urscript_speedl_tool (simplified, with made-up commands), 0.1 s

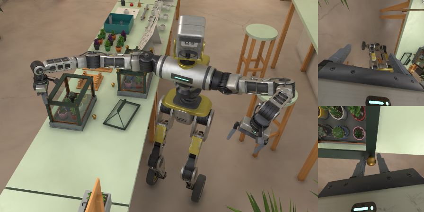R -584 1111 1302, 0 100 0, 15 0 -99, 33. L 376 933 849, -24 97 10, -89 -26 37, 110. Base. Camera 1315, 2 66 75, 100 -4 0

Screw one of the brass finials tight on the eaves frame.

right: speedl(in_tool([-0.002, -0.004, 0.000, 0.00, 0.00, -0.03]), a=5)
right: rq_move(220)
left: speedl(in_tool([0.000, 0.000, 0.000, 0.00, 0.00, 0.00]), a=5)
left: rq_move(0)
set_base([0.000, 0.000, 0.00])
